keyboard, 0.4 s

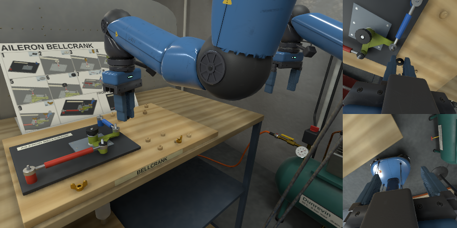R 386 177 706, 0 100 0, 94 0 35, 94. L -122 214 526, 0 100 1, 52 -1 86, 19. Camera 308, 1 37 93, 100 -2 0

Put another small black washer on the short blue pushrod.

L> a24 r10 s7 x19
